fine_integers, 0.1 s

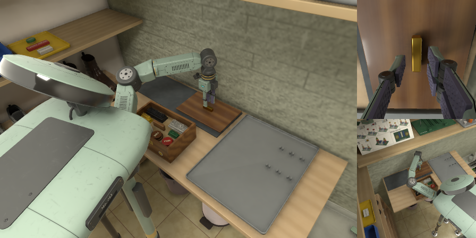R 738 -159 78, 0 0 -100, 95 -31 0, 32. Base. Camera -162 -470 864, 64 35 -69, 41 -91 -8
73801,-15917,7767,-25438,-18373,-15,3156,0,0,0

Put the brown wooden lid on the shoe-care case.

73788,-15891,7753,-25456,-18391,-24,3157,5,5,0
